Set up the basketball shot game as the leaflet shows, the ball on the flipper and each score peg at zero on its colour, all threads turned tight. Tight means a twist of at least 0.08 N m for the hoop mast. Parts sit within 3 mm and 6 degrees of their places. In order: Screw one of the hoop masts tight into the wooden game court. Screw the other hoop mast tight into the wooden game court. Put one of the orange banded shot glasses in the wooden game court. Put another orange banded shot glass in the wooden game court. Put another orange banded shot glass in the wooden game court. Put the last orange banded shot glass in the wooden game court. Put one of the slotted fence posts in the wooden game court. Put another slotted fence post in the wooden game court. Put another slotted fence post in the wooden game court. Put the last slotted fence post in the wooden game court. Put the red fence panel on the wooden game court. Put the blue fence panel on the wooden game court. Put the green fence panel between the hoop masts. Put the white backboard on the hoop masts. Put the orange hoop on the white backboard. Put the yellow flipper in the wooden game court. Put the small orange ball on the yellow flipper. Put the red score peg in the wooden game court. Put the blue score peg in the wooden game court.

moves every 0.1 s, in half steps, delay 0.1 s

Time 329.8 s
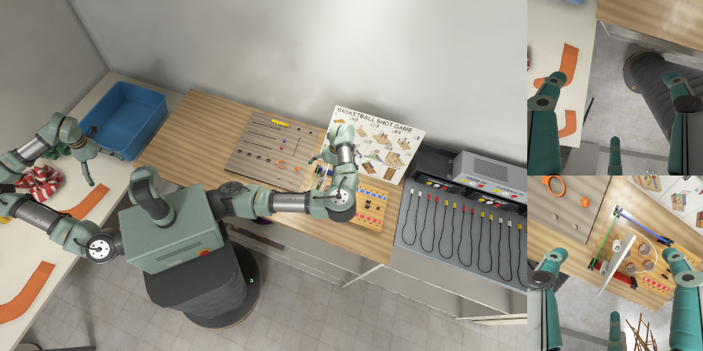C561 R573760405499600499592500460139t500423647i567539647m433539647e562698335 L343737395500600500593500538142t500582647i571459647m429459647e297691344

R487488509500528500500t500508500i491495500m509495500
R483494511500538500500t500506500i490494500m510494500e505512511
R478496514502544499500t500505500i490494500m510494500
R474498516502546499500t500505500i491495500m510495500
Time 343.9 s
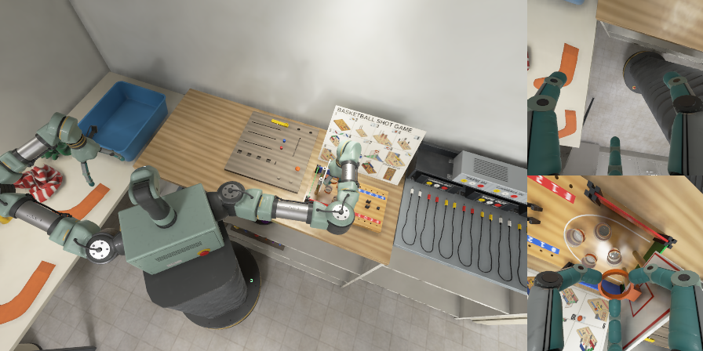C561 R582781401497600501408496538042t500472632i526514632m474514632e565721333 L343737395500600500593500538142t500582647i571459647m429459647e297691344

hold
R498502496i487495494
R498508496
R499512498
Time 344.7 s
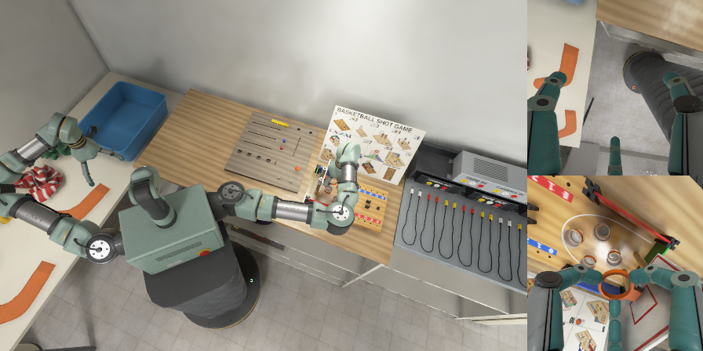C561 R582783401496600501408496538042t500472632i526515632m474515632e565722333 L343737395500600500593500538142t500582647i571459647m429459647e297691344

hold
Rt500503499i494497498m507497498
Rt500500501i499500500m501500500
Rt500498500i501501500m499501500
Rt500497499i502502501m498501501
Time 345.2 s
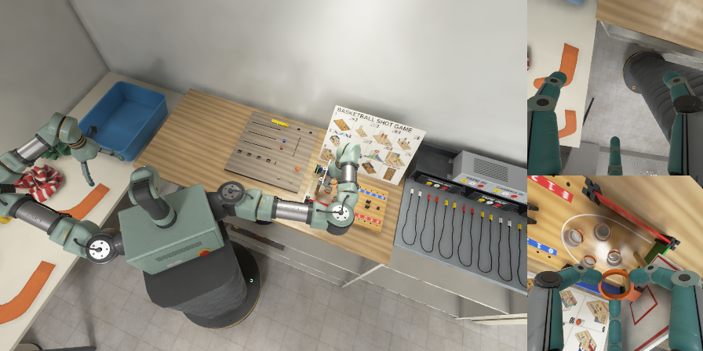C561 R582784401496600502408496538044t500471633i527515633m473515633e565722333 L343737395500600500593500538142t500582647i571459647m429459647e297691344

Rt500497500i503502503m497502503
Rt500497502m497502504
Ri502502503
Rm499501502
Ri501501501
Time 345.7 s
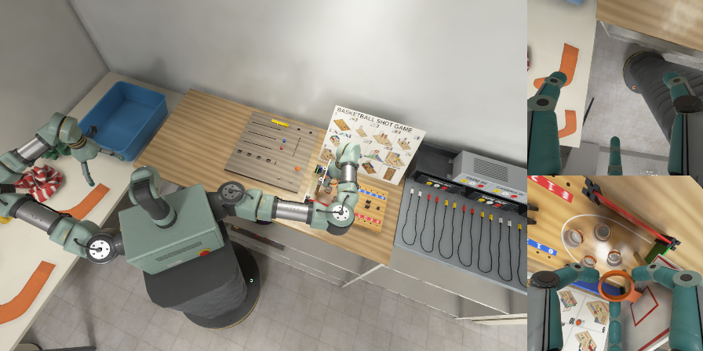C561 R582784401496600501408496538053t500467634i531517636m469518637e565722333 L343737395500600500593500538142t500582647i571459647m429459647e297691344

Rm500500501
R499490498i500501500
R499482498
R503472496m501500499
R508466494m501499498
R519456488i499501500
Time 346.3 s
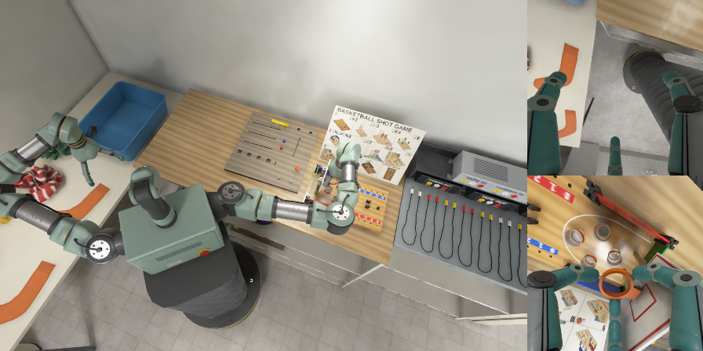C561 R583782401496600501408496538053t500467634i530517636m469517637e565721333 L343737395500600500593500538142t500582647i571459647m429459647e297691344

R529444483i499500499
R532430484t500499501e497462504
R525418487i500499499e496456506
R512416492t500499501m500501500e496460505
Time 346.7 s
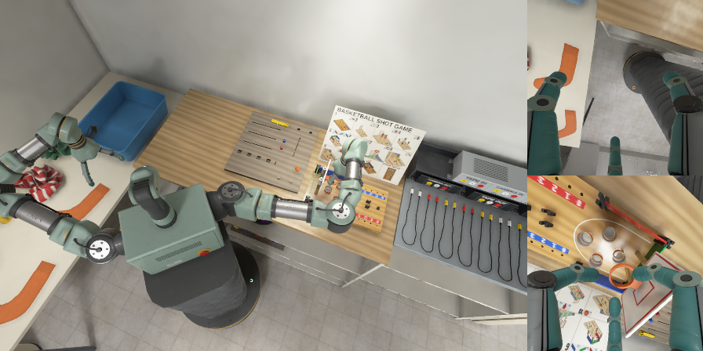C561 R587774399497600501408496538052t500467634i530518636m470517635e565716333 L343737395500600500593500538142t500582647i571459647m429459647e297691344

R504426495e495458507
R500446496
hold
hold
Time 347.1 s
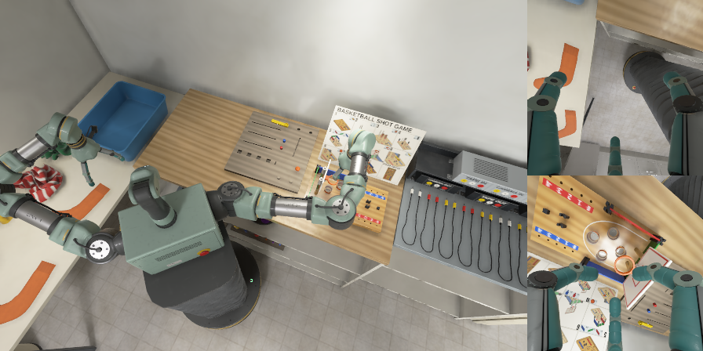C561 R588761399497600501408496538053t500466635i530517635m470517635e564708333 L342737395500600500593500538142t500582647i571459647m429459647e297692344

R499496498
hold
R499496498
B499500504
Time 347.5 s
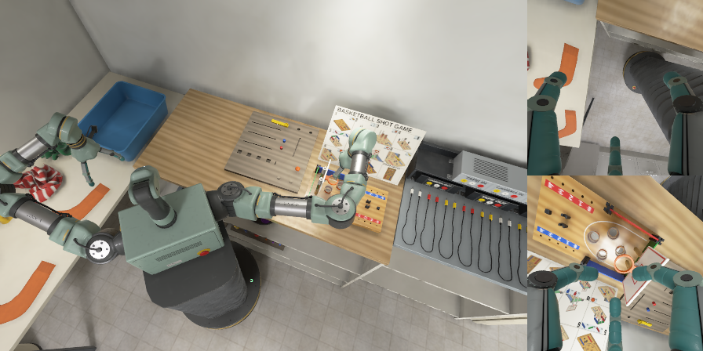C561 R589760399497600501408496538053t500466635i530517635m470517635e564708333 L343737395500600500593500538142t500582647i571459647m429459647e297691344

B497498514
B495496530
B492494546
B489493559
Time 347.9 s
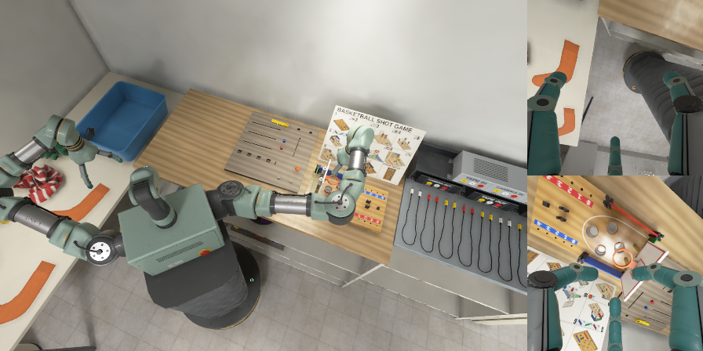C561 R586760404497600501406496535053t500466635i530517635m470517635e564708338 L341737392500600500591500541142t500582647i571459647m429459647e297691338

B487491569
B486490576
B486490578
R499498498 B486490576
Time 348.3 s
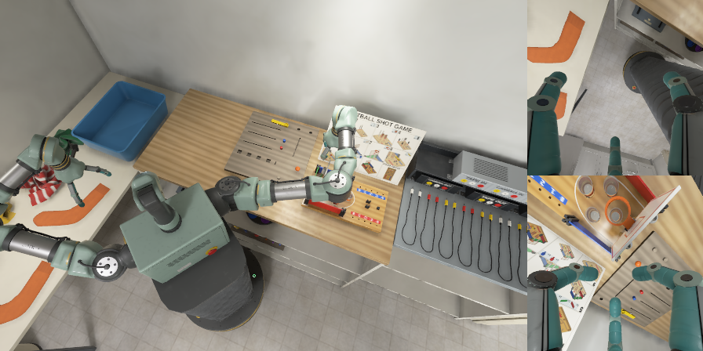C561 R572760432496600501401496515053t500466635i530517635m470517635e563708365 L335737368500600500581500559142t500582647i571459647m429459647e304691303

B487491570
B489492560
B492494547
B494496532
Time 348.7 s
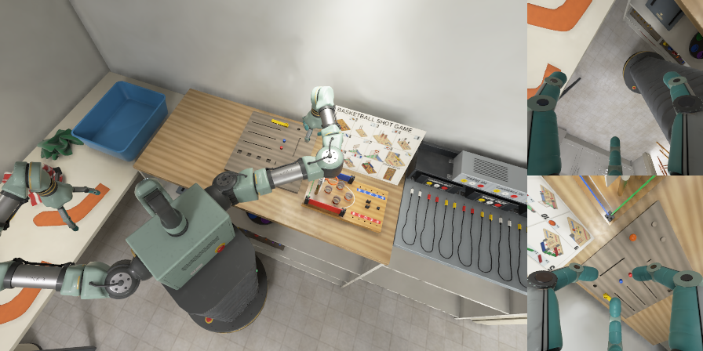C561 R557760451496600500400496498053t500466635i530517635m470517635e560708381 L333737349500600500569500572142t500582647i571459647m429459647e312691283

B497498516
hold
R500496496501500502500
hold
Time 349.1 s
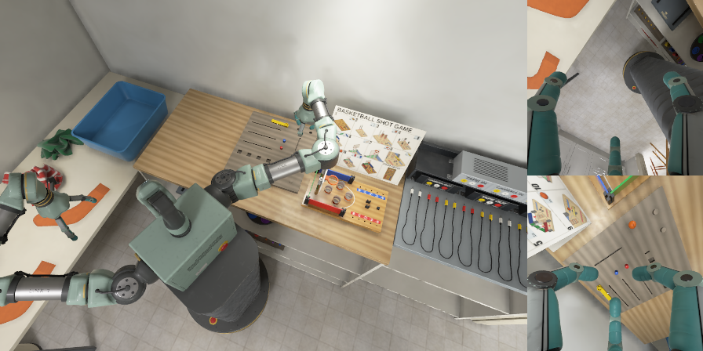C561 R550760458497600500400497492053t500466635i530517635m470517635e558708388 L333737342500600500565500576142t500582647i571459647m429459647e316692275

hold
hold
R499496507500504500500t500505497i495498497m504497497
R493500522500508500500
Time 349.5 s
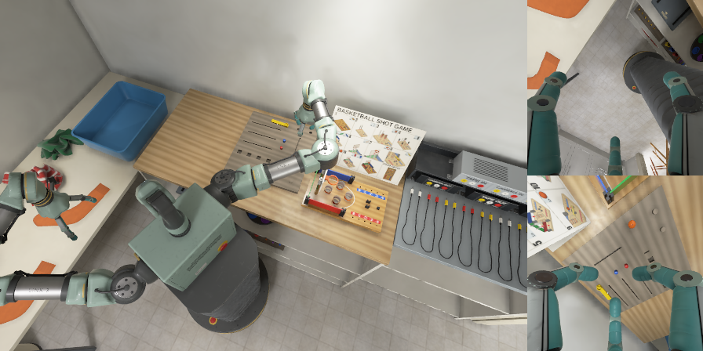C561 R550760457496600500400496492053t500466635i530517635m470517635e558708388 L333737342500600500565500576142t500582647i571459647m429459647e316691275

R484516551499516498500i496498498
R476538575499522498500i497498499m503498499
R472558598500528496500i497498500m504498500
R471568609501532497500t500501500
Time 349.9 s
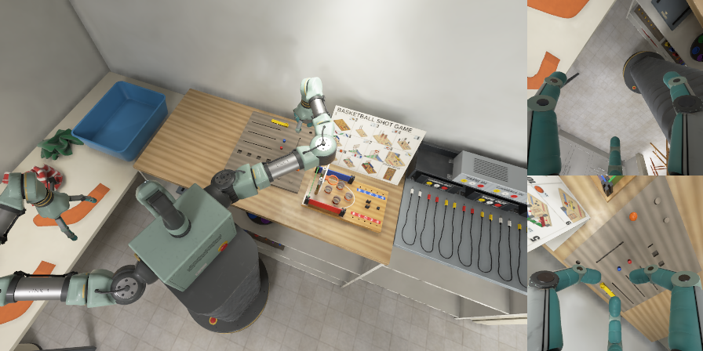C561 R548762464496600499400496500043t500471632i525515633m474515633e556710395 L333737342500600500565500576142t500582647i571459647m429459647e316691275

R468572613501534497500t500498501i498499499m502499499
R468572613501536497500t500504499i493496497m507496497
R468572613500536496500t500502499i498499499m502499499
R469572610502536495500t500506498i496497498m505498498
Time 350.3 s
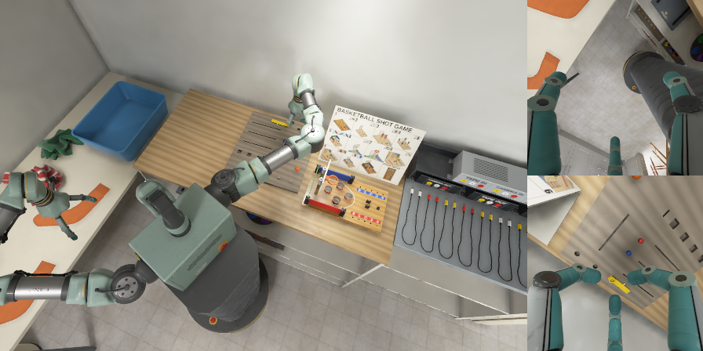C561 R543775484497600499402497519037t500470633i522513632m478512632e548717413 L333737342500600500565500576142t500582647i571459647m429459647e316691275

R472580598502534495500t500501501i503501502m497502502
R477590582503528496500
R484600556501518497500t500499501i503502502
R492600533
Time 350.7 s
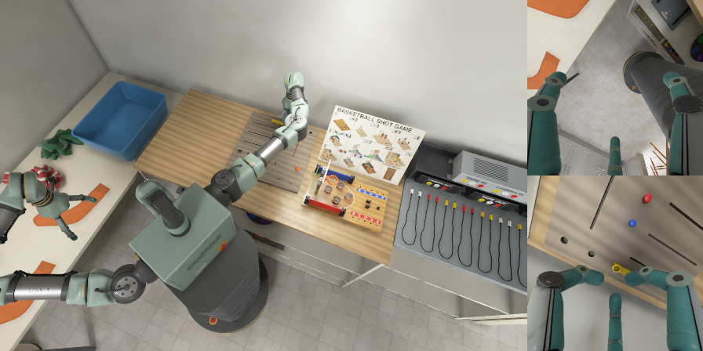C561 R538789501499600499408500538033t500474632i521512632m479512632e534724431 L333737342500600500565500576142t500582647i571459647m429459647e316691275

R497582513
R501558502
R501532497
R501514497
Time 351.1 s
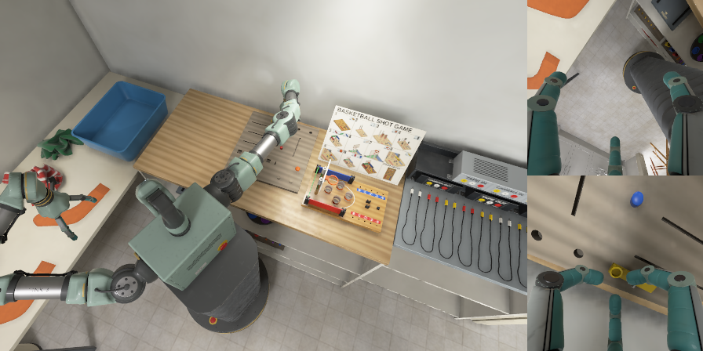C561 R536804506500600499409501541036t500474632i522513633m478513633e526729438 L333737342500600500565500576142t500582647i571459647m429459647e316691275

hold
hold
hold
hold
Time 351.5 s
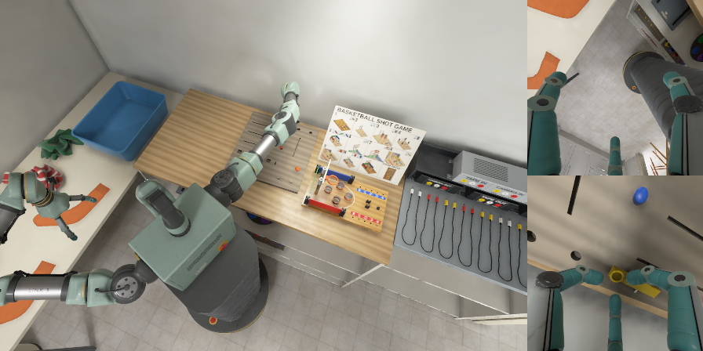C561 R537807506500600500409500541036t500474632i522513633m478513633e525729439 L333737342500600500565500576142t500582647i571459647m429459647e316691275

R498514496503500501500
R497530499
R497542499
R499538498
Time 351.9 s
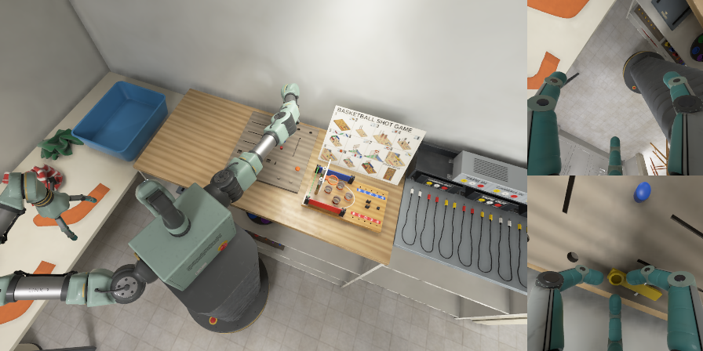C561 R536810506500600500409500541036t500474632i522513633m478513633e525730439 L333737342500600500565500576142t500582647i571459647m429459647e316691275

R501524497
R500510496
L500498496
hold
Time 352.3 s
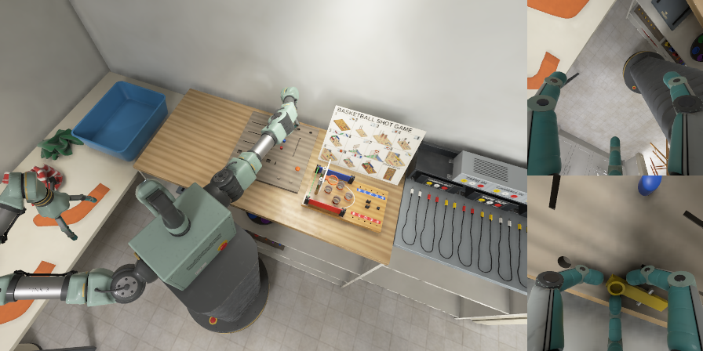C561 R536815507500600500409500541036t500474632i522513633m478513633e522733441 L333737342500600500565500576142t500582647i571459647m429459647e316691275

hold
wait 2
Rt500506500i496497500m504497500
hold
Ri496497500m505497500
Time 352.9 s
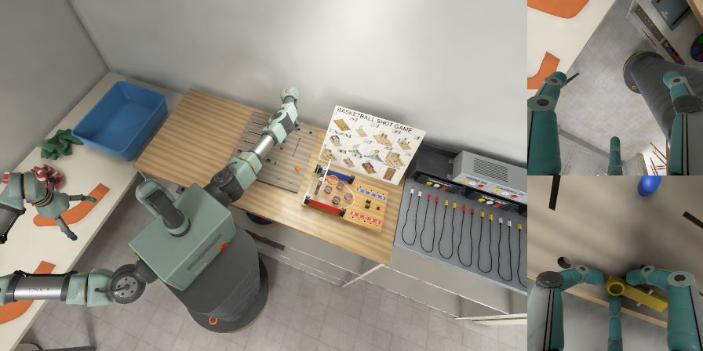C561 R536815506500600501409500541035t500475632i522513633m478513633e522732441 L333737342500600500565500576142t500582647i571459647m429459647e316691275

Rt500503500i495498500m505498500
Rt500503500i495498500m505498500
Ri495498500m505497500
Rt500503500i500500499m500500499
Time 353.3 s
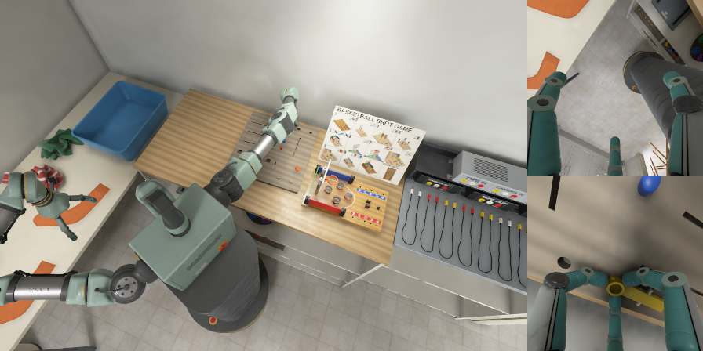C561 R536815506500600501409500541022t500481633i517509633m483510633e522732441 L333737342500600500565500576142t500582647i571459647m429459647e316691275

Rt500499499i498499498m502499498
Rt500501498i495497496m505498496
Rt500503497i492496495m508496495
R500494496t500505497i491496495m509496495
R500490496t500504498
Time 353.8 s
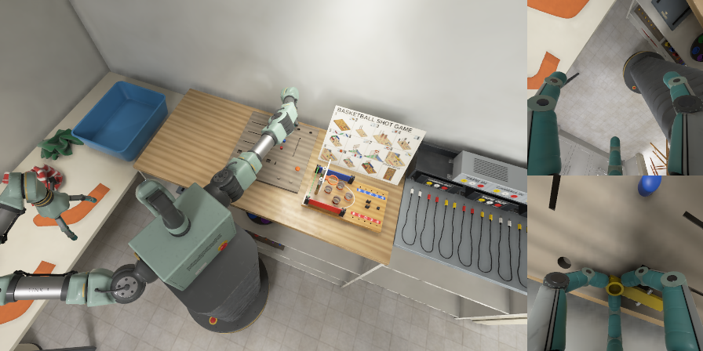C561 R536815506500600501409500541021t500482632i517508632m484509633e522732441 L333737342500600500565500576142t500582647i571459647m429459647e316691275

R500486496
R501484497
R501484497
hold
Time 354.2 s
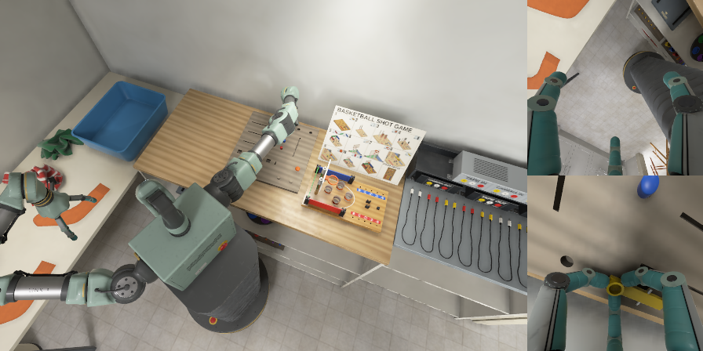C561 R536813506500600501409500541020t500482631i517508633m484508633e523732440 L333737342500600500565500576142t500582647i571459647m429459647e316691275

hold
R498496496
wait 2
R501484493500498500500
R505468484500494500500
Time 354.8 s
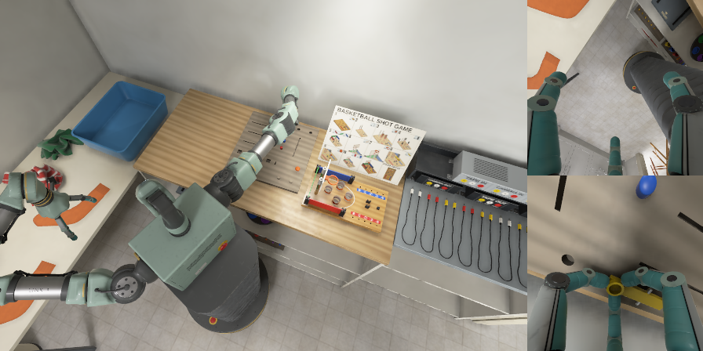C561 R536812506500600501409500541020t500482631i517508633m484508633e523731440 L333737342500600500565500576142t500582647i571459647m429459647e316691275

R514442466500484500500
R523422445500474500500e576460438
R533404429500464500500t500503499i490498495m510497495e587458419
R537396420500460500500
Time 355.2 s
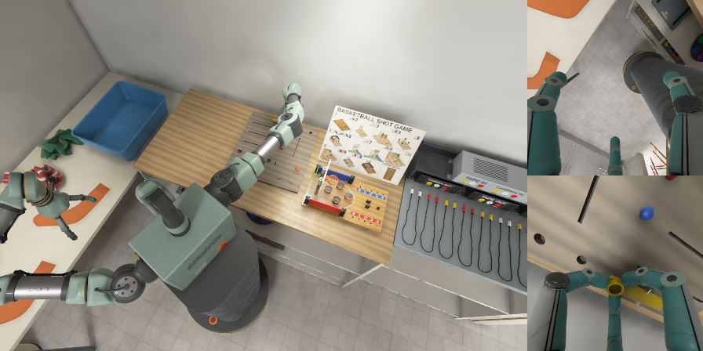C561 R540801499500600500404500529020t500482631i517508633m484509633e535725431 L333737342500600500565500576142t500582647i571459647m429459647e316692275

R538394417500458500500
R537402423498460501500
R529416433498466501500
R522432451498474501500
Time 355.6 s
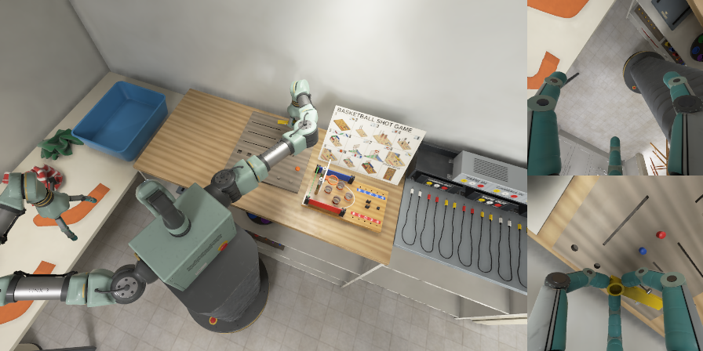C561 R545786488500600501400500509020t500483631i516509633m483509633e545719419 L333737342500600500565500576142t500582647i571459647m429459647e316691275

R513458469
hold
R501494493500498500500
hold
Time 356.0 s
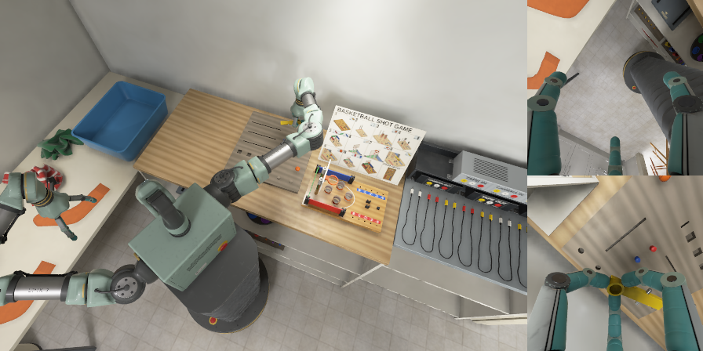C561 R548780483500600500400500500020t500483631i516509633m483509633e548714413 L333737342500600500565500576142t500582647i571459647m429459647e316691275

hold
Rt500502499m511497493
hold
Ri490497494 B500500494
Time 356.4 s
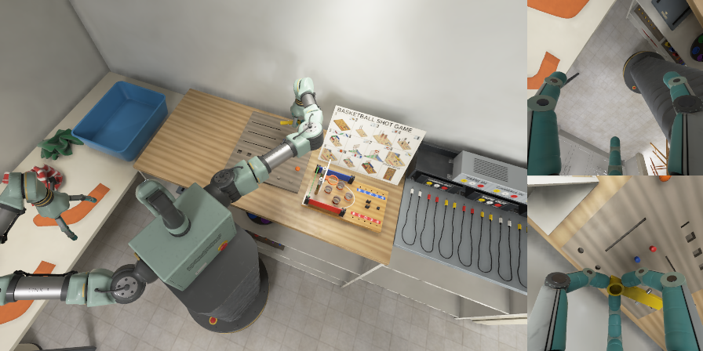C561 R548780483500600500400500499020t500483631i517509633m483509633e548714413 L333737342500600500565500576142t500582647i571459647m429459647e316691275

R501496497t500502500m511497494 B500500482
B500500466
B499500453
B499500442
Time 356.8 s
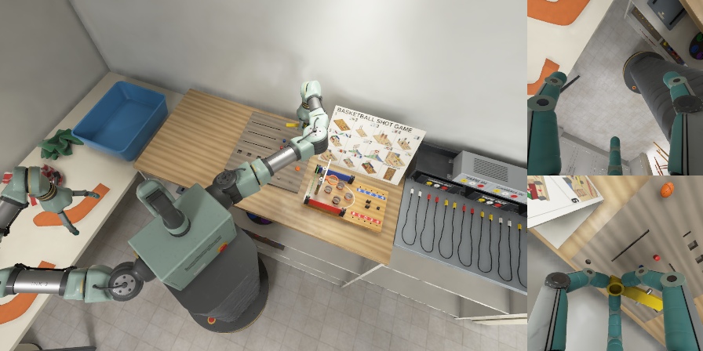C561 R558780476500600500400500506021t500483632i517509633m484509633e553714408 L335737349500600500570500572142t500582647i571459647m429459647e314691281

B499500432
B500501424
B499501419
B499501418
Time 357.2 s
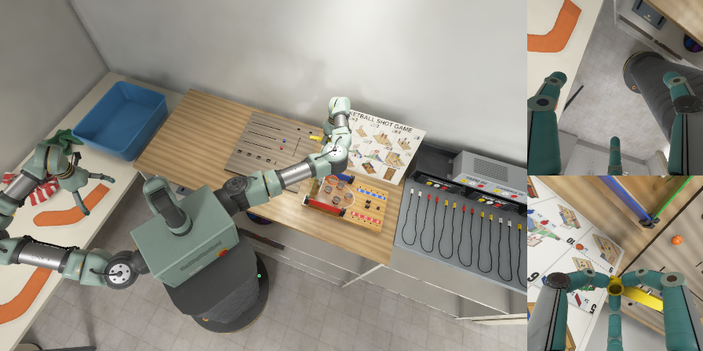C561 R586780451500600500403500525020t500483632i517509633m484509633e567714387 L343737369500600500582500557142t500582647i571459647m429459647e310691304

B499500418
Rt500501499 B500500422
B500500427
B500500436
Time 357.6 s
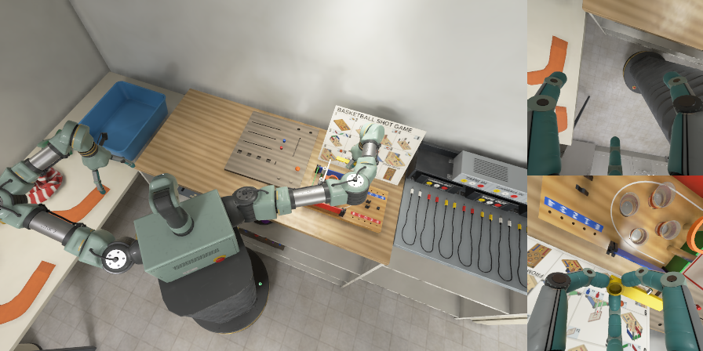C561 R612780416500600500411500545021t500482632i517509633m484509633e580714357 L357737389500600500593500538142t500582647i571459647m429459647e310691334

B499500446
B499500459
B500501473
Rm511498493 B500501487
